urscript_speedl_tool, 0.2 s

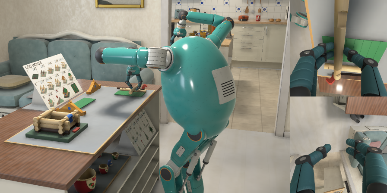R 226 383 2381, -14 95 27, -97 -19 17, 34, tips 0 -26 145, 12 25 147, -12 25 147. L -74 602 2090, 7 100 -2, -96 7 27, 18, tips 0 18 145, 12 -17 147, -12 -17 147. Base. Camera 669, 0 30 95, 100 1 0

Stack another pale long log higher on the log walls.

speedl(in_tool([0.000, 0.000, 0.000, 0.00, 0.00, 0.00]), a=5) # right
rq_move(186) # right
set_thumb([0.000, 0.000, 0.000]) # right
set_index([0.000, 0.000, 0.000]) # right
set_middle([0.000, 0.000, 0.000]) # right
speedl(in_tool([0.005, 0.006, -0.001, 0.00, 0.00, 0.00]), a=5) # left
rq_move(249) # left
set_thumb([0.000, 0.000, 0.000]) # left
set_index([0.000, 0.000, 0.000]) # left
set_middle([0.000, 0.000, 0.000]) # left
set_base([0.000, 0.000, 0.00])
